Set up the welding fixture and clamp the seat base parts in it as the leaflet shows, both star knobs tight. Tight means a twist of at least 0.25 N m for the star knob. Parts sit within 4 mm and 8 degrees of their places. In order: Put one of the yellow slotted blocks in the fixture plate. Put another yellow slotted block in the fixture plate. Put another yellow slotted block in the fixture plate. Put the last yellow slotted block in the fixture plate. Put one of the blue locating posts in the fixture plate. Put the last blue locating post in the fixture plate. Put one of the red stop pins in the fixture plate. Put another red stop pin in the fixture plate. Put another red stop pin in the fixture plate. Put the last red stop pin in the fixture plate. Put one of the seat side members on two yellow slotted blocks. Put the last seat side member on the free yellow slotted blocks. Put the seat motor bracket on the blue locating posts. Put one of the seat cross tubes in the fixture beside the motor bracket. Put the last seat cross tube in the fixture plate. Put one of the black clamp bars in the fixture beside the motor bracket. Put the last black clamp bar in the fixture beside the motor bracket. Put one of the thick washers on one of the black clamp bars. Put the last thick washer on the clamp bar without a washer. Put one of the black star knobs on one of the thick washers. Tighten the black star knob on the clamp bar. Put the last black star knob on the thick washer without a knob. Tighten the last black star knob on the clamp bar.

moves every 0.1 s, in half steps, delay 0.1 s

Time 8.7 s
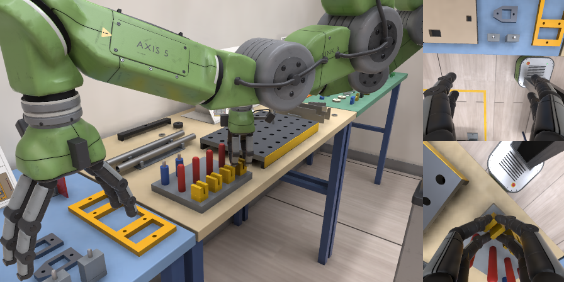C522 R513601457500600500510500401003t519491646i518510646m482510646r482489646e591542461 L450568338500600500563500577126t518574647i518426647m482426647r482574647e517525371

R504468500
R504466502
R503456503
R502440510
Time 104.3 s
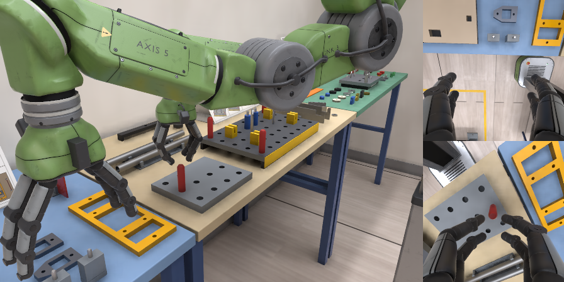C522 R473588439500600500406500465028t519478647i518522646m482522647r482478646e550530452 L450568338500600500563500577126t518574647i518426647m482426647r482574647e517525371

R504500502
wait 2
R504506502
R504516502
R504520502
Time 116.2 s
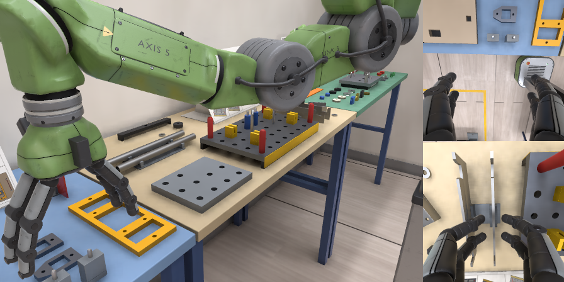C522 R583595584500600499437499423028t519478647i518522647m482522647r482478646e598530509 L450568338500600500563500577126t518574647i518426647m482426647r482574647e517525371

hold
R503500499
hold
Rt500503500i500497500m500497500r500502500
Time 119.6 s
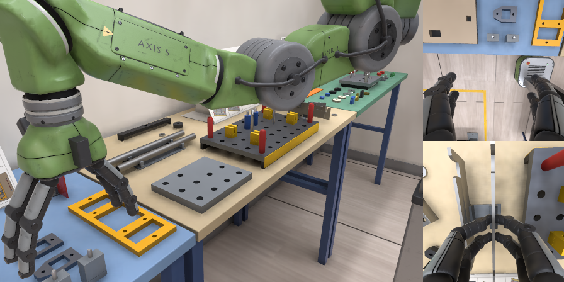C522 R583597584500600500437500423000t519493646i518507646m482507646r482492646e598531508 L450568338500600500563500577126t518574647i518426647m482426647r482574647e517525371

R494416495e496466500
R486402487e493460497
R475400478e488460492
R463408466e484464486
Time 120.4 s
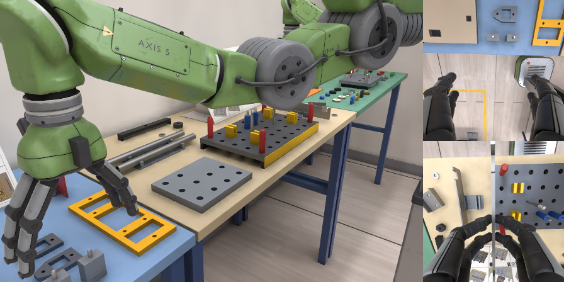C522 R568565571500600501436501423000t519493646i518507646m482507646r482492646e594520501 L450568338500600500563500577126t518574647i518426647m482426647r482574647e517525371

R422496425
R427498423
R430498421
R434498418
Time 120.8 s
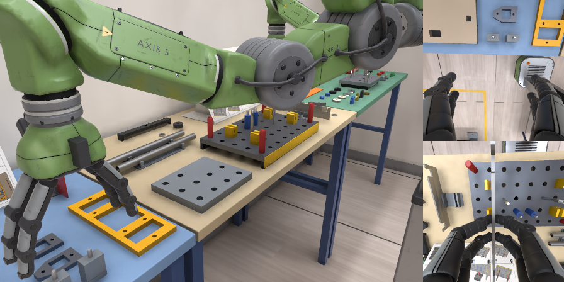C522 R551564555500600501436501423000t519493646i518507646m482507646r482492646e590522492 L450568338500600500563500577126t518574647i518426647m482426647r482574647e517525371

R437498415
R441498412
R444498409r500533479
R447498408e496502465
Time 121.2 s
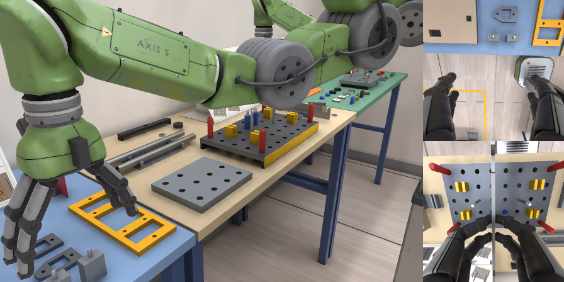C522 R537564536500600501437501423000t519493646i518507646m482507646r482492646e588524483 L450568338500600500563500577126t518574647i518426647m482426647r482574647e517525371

R449498409e495502467
R453504409e495506472
R457524415e499512473
R465546427e499524478 Le498498499
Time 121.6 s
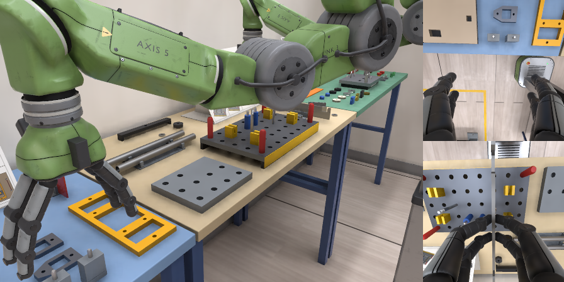C522 R526566516500600501436501423000t519493646i518507646m482507646r482492646e588526476 L450568338500600500564500577126t518574647i518426647m482426647r482574647e517525371

R477562448
R489566471
R497554488
R501538498
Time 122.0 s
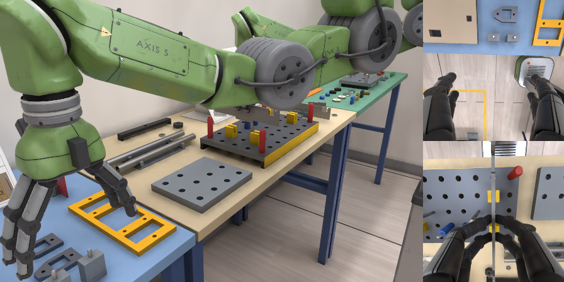C522 R521580506500600500437501423000t519493646i518507646m482507646r482492646e588533472 L450568338500600500563500577126t518574647i518426647m482426647r482574647e517525371

R502522501
R504510500t500527483m500465476
hold
hold
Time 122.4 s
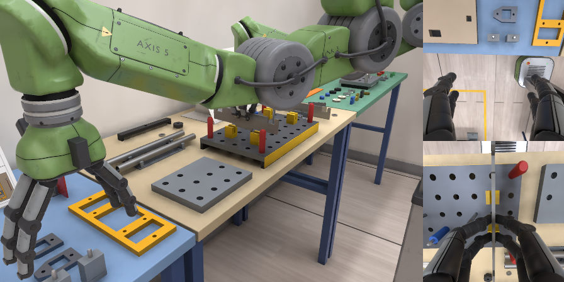C522 R521584506500600500437500423000t519493646i518507646m482507646r482492646e589536472 L450568338500600500563500577126t518574647i518426647m482426647r482574647e517525371

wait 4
R504496502
hold
hold
hold
R504504502498498499500
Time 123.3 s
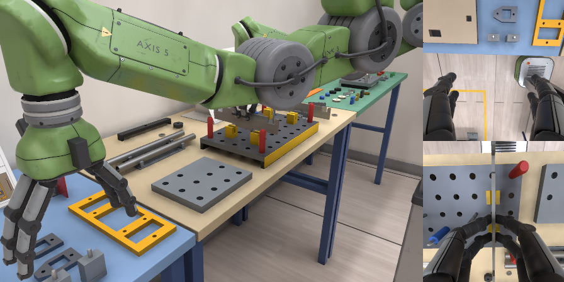C522 R521584507500600500437500423000t519493646i518507646m482507646r482492646e589536472 L450568338500600500563500577126t518574647i518426647m482426647r482574647e517525371

R503510503497496501500
R503514503
R504516500
R503516499
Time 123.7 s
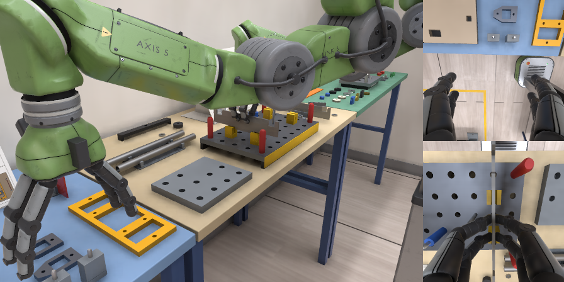C522 R521588507499600499438499422000t519493646i518507646m482507646r482492646e589537472 L450568338500600500563500577126t518574647i518426647m482426647r482574647e517525371

R503516499
R503516499
R504514500
R504506502
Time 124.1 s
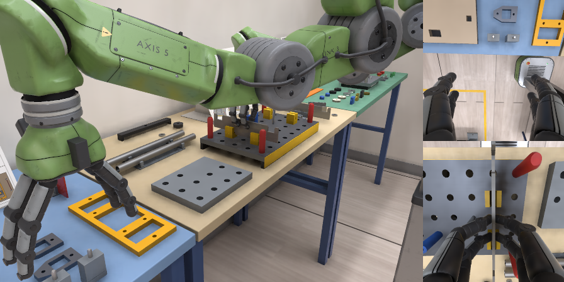C522 R521592507500600499438499422000t519493646i518507646m482507646r482492646e589539472 L450568338500600500563500577126t518574647i518426647m482426647r482574647e517525371

hold
hold
hold
R503498499t500521488i500471483m500472483r500525486
Rt500508496i500489495m500490495r500509496
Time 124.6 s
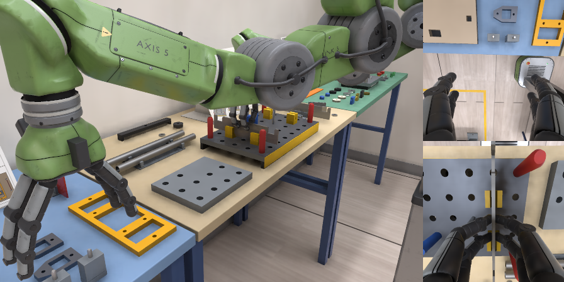C522 R521593507499600499438499422000t519493646i518507646m482507646r482492646e589540472 L450568338500600500563500577126t518574647i518426647m482426647r482574647e517525371

Rt500499500i500501500m500501500r500499500
Rt500499500i500501500m500501500r500499500
Rt500498500i500501500m500501500r500499500
Ri500501499m500501499r500499499
Rt500495499i500506499m500505499r500495499
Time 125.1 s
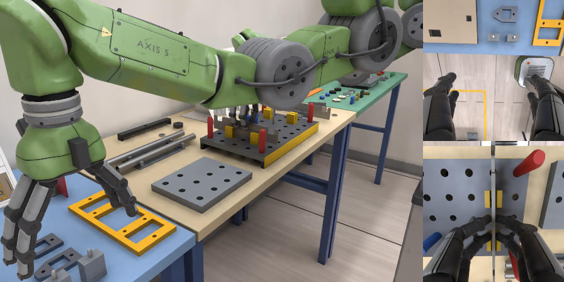C522 R521593507499600499438499422004t519490647i518510647m482509647r482490646e589540472 L450568338500600500563500577126t518574647i518426647m482426647r482574647e517525371

Rt500491500i500510500m500510500r500489500
Ri500508500r500491501
Rm500506501r500495501
hold
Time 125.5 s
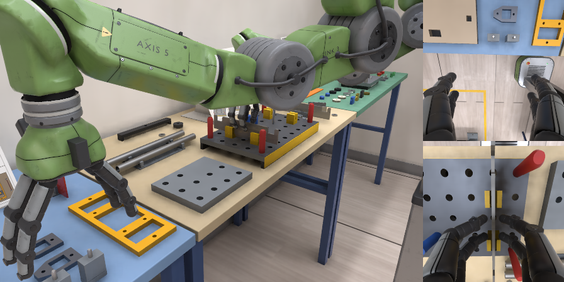C522 R521593507499600499438499422021t519482647i518518647m482518646r482481646e589540472 L450568338500600500563500577126t518574647i518426647m482426647r482574647e517525371

hold
R502494501
R502478501
R504460502
R506446505
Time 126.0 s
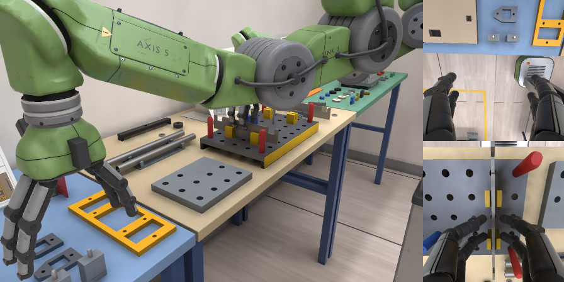C522 R521591507499600499438499422022t519481647i518519646m482519647r482481647e589539472 L450568338500600500563500577126t518574647i518426647m482426647r482574647e517525371

R510436511
R524438535
R538448563
R547470580e500472524
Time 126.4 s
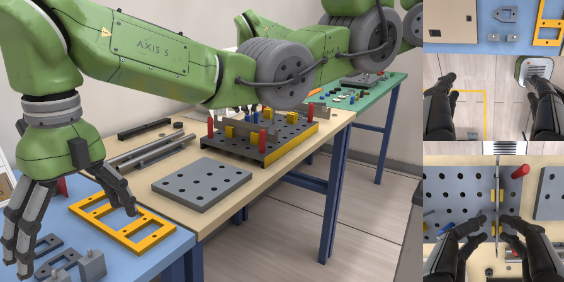C522 R523578511499600499438499422022t519481647i518519646m482519647r482481647e589534473 L450568338500600500563500577126t518574647i518426647m482426647r482574647e517525371

R552490589e503480528
R556500591e502490529
R557504589e501492531
R559502588
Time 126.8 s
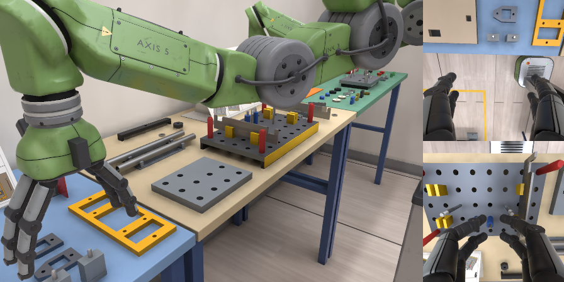C522 R534574529499600498438498422022t519481647i518519646m482519647r482481647e589529479 L450568338500600500563500577126t518574647i518426647m482426647r482574647e517524371

R562500587503502499500
R565500586
R565502584
R567502580
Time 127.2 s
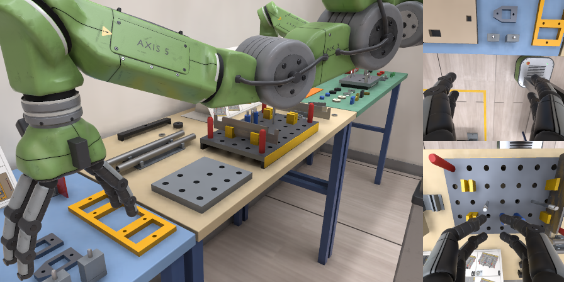C522 R547575549499600498437498422022t519481647i518519646m482519647r482481647e590527487 L450568338500600500563500577126t518574647i518426647m482426647r482574647e517524371

R570502579
R573500577
R574500575
R575502573
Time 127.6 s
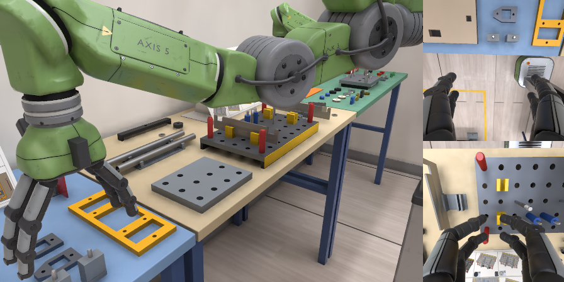C522 R561575567499600498437498422022t519481647i518519646m482519647r482481647e592525498 L450568338500600500563500577126t518574647i518426647m482426647r482574647e517524371

R578502570
R579504568503502499500
R578510566
R573528561
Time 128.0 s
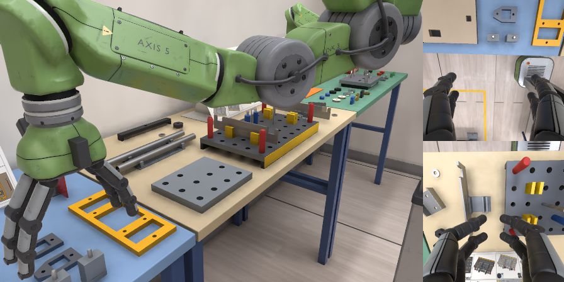C522 R578576583500600498437499422022t519481647i518519646m482519647r482481647e596522509 L450568338500600500563500577126t518574647i518426647m482426647r482574647e517524371

R564548553
R543562537504500500500
R524566520
R510554507
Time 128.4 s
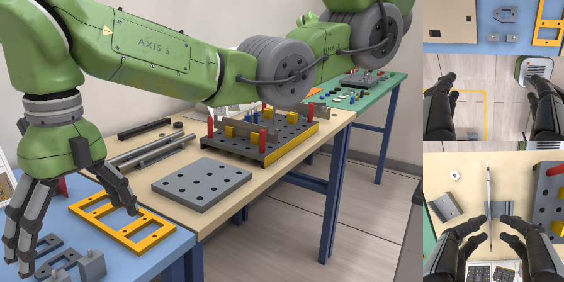C522 R591586594499600499437499423022t519481647i518519646m482519647r482481647e601522518 L450568338500600500563500577126t518574647i518426647m482426647r482574647e517524371

R504538502
R501524498
R499512497
R499504497
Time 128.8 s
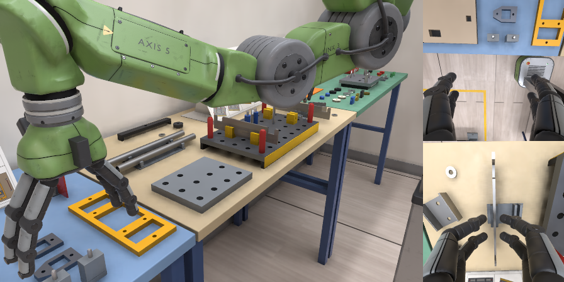C522 R593595596500600500437500423022t519481647i518519646m482519647r482481647e602524519 L450568338500600500563500577126t518574647i518426647m482426647r482574647e517524371

hold
hold
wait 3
R500498496
hold
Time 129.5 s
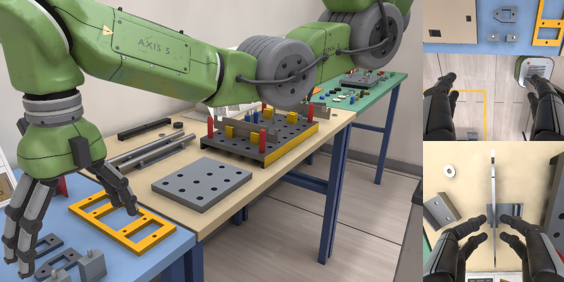C522 R593596596500600500437500423022t519481647i518519646m482519647r482481647e601525519 L450568338500600500563500577126t518574647i518426647m482426647r482574647e517524371

hold
hold
R499508497
R497518497
R499522497
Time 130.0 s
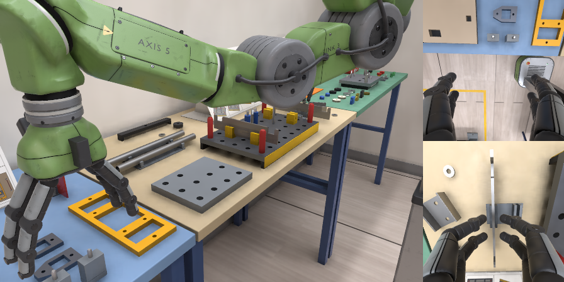C522 R592597595500600500437500423022t519481647i518519646m482519647r482481647e601525519 L450568338500600500563500577126t518574647i518426647m482426647r482574647e517524371

R500522500
R501520498
R501518498
hold
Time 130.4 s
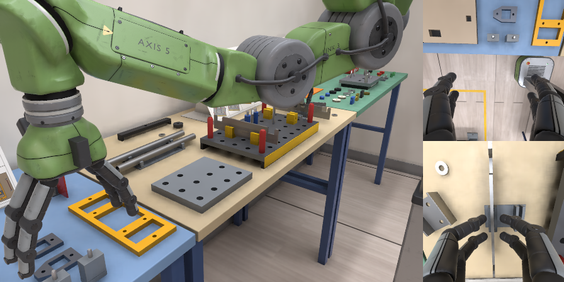C522 R592602595500600500437500423022t519481647i518519646m482519647r482481647e601526519 L450568338500600500563500577126t518574647i518426647m482426647r482574647e517524371

R503502499
hold
hold
Rt500503500i500498500m500497500r500503500
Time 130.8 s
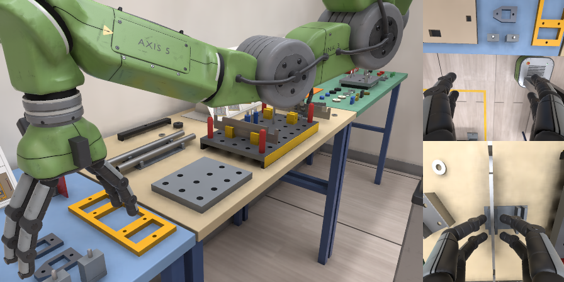C522 R592603595500600500437500423022t519481647i518519646m482519647r482481647e601527520 L450568338500600500563500577126t518574647i518426647m482426647r482574647e517524371

Rt500505500i500496500m500495500r500505500
R501498498t500505500i500496500m500495500r500505500
Rt500505500i500495500m500494500r500505500
Rt500505500i500495500m500494500r500505500
Rt500505500m500494500r500505500
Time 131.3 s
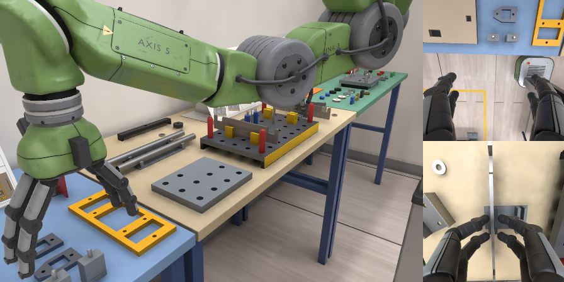C522 R592603595500600500437500423013t519487647i518515646m482514647r482486647e601527520 L450568338500600500563500577126t518574647i518426647m482426647r482574647e517524371

Rt500505500i500495500m500494500r500505500
Rt500505500i500495500m500494500r500505500
Rt500500499i500495500m500499499r500505500
Rt500502499i500499499m500496498r500502499
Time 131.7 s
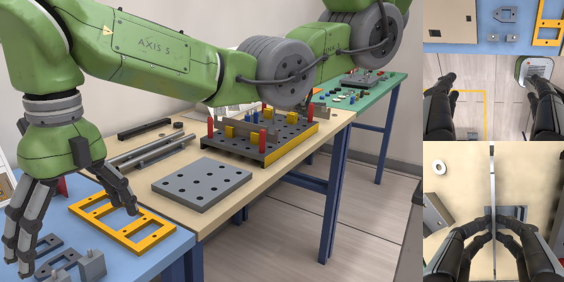C522 R592603595500600500437500423003t519491647i518510647m482509648r482491647e601527520 L450568338500600500563500577126t518574647i518426647m482426647r482574647e517524371

Rt500512494i500486493m500482491r500515492
Rt500522489i500473484m500470483r500528483
R501498498t500527484i500465476m500462474r500536475
R501496498i500466477
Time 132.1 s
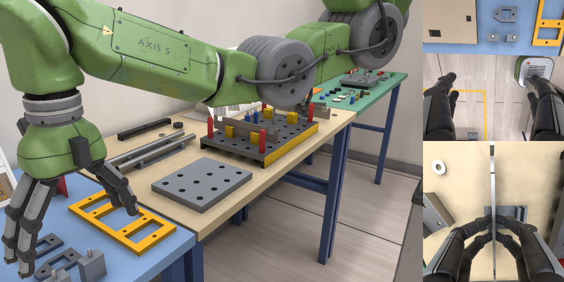C522 R592603595500600500437500423000t519493646i518508646m482507647r482492646e601527520 L450568338500600500563500577126t518574647i518426647m482426647r482574647e517524371

R501484498r500535476
R501472498
R501464498
R502462496e500482500
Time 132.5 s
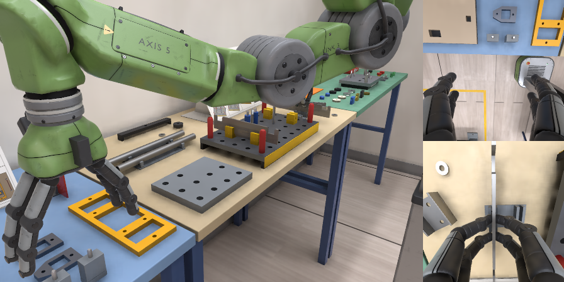C522 R592600595500600500437500423000t519493646i518508646m482507647r482493646e601526519 L450568339500600500563500577126t518574647i518426647m482426647r482574647e517524371

R499452497e497480501
R495442496
R482432487
R463426475
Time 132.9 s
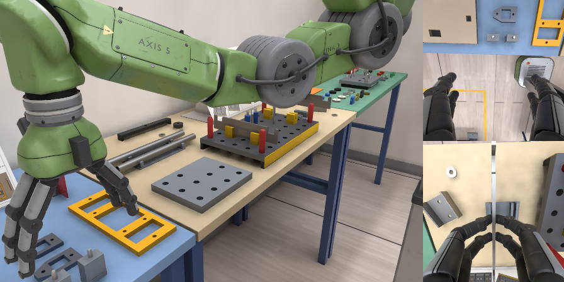C522 R591590595500600501437500423000t519493646i518508646m482507647r482493646e601524518 L450568338500600500563500577126t518574647i518426647m482426647r482574647e517524371

R439440460
R426460445
R425470433
R430470427
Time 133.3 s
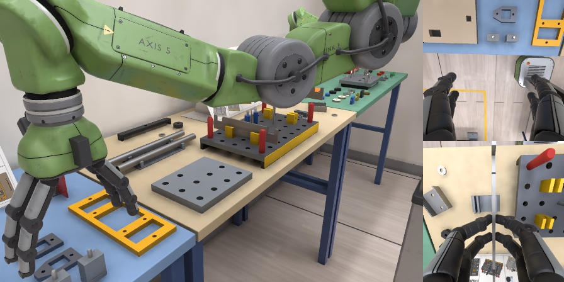C522 R578579585500600501437501423000t519493646i518508646m482507646r482493646e597523511 L450568338500600500563500577126t518574647i518426647m482426647r482574647e517524371

R439472420
R446472415
R458476409e497500437
R466486410e504502438
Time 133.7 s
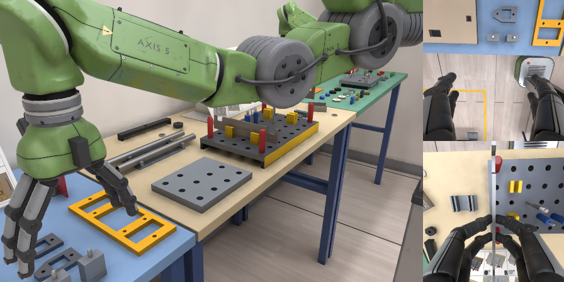C522 R565574568500600501437501423000t519494646i518508646m482507646r482493646e594526498 L450568338500600500563500577126t518574647i518426647m482426647r482574647e517524371

R478516431e505516454
R488544459e504524471
R496550480
R500536496
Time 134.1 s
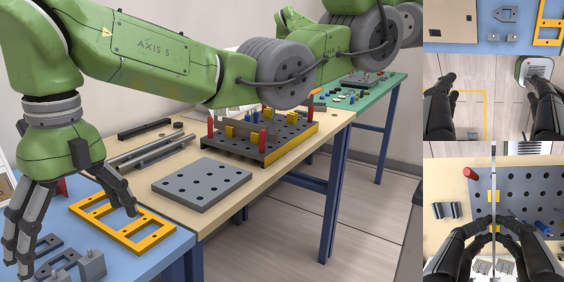C522 R561579555500600501437501423000t519494646i518508646m482507646r482493646e595529487 L450568338500600500563500577126t518574647i518426647m482426647r482574647e517524371

R503520499
R503510497
hold
hold
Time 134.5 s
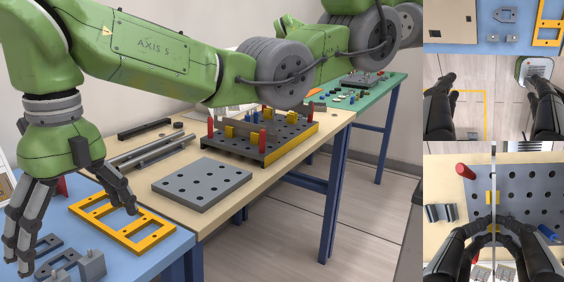C522 R561584555500600500437500423000t519494646i518508646m482507646r482493646e595532486 L450568338500600500563500577126t518574647i518426647m482426647r482574647e517524371

hold
R500496500
R500498500
R502504501497498501500
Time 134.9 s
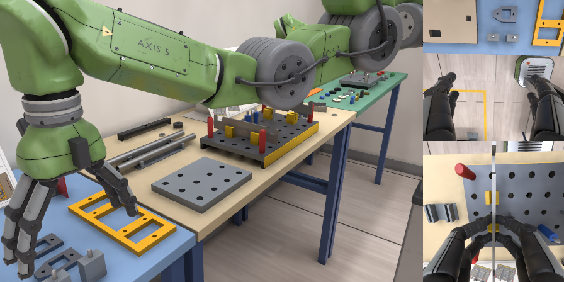C522 R561584555500600500437500423000t519494646i518508646m482507646r482493646e595532486 L450568338500600500563500577126t518574647i518426647m482426647r482574647e517524371

R503510503497496503500
R504514502497496503500
R503516499
R503518499
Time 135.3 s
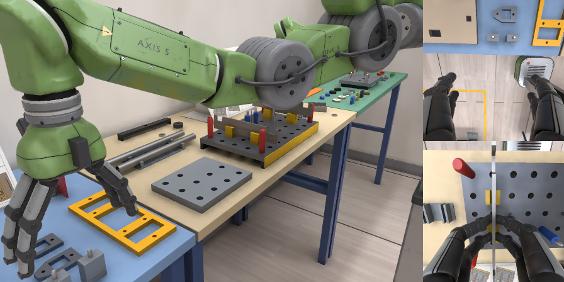C522 R561587555498600498439497421000t519494646i518508646m482507646r482493646e595532487 L450568338500600500563500577126t518574647i518426647m482426647r482574647e517524371

R501518498
R501516498
R503514499
R503508499
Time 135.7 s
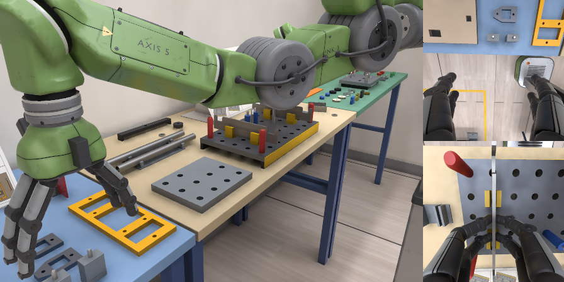C522 R561592555499600498439497421000t519494646i518508646m482507646r482493646e595534487 L450568338500600500563500577126t518574647i518426647m482426647r482574647e517524371

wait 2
R501500498t500513493i500481490m500480490r500519490
Rt500501500i500499500m500499500r500501500
R503500499t500499500i500501500m500501500r500499500
Rt500499500i500501500m500501500r500499500
Rt500498499i500501499m500501499r500499499
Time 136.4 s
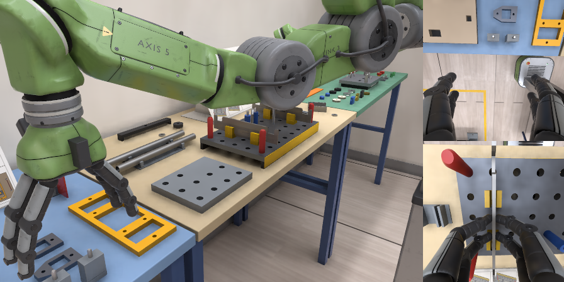C522 R561593555498600498439497421003t519491647i518510646m482509647r482490647e595535487 L450568338500600500563500577126t518574647i518426647m482426647r482574647e517524371

Rt500498499i500502499m500502499r500498499
Rt500491500i500509500m500510500r500491500
Rt500486500i500515501m500515500r500484500
Rt500483501i500518501m500518500r500482501
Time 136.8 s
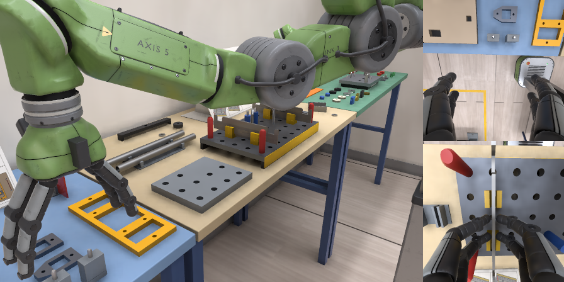C522 R561593555498600498439497421013t519486646i518515646m482514647r482486646e595535487 L450568338500600500563500577126t518574647i518426647m482426647r482574647e517524371

Rt500482500i500519500m500518500r500482500
Rt500482500i500519500m500518500r500482500
Rt500482500i500519500m500519500r500482500
Rt500482500i500519500m500519500r500481500
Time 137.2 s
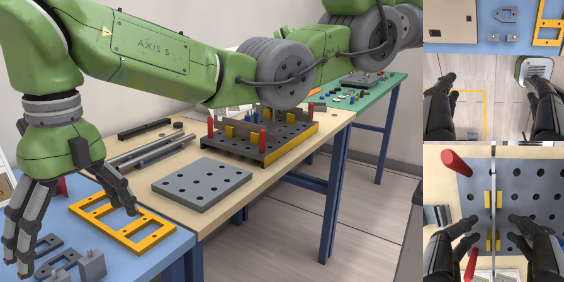C522 R561593555498600498439497421058t519463647i518537647m482535647r482464646e595535487 L450568338500600500563500577126t518574647i518426647m482426647r482574647e517524371

Ri500512500
hold
hold
hold
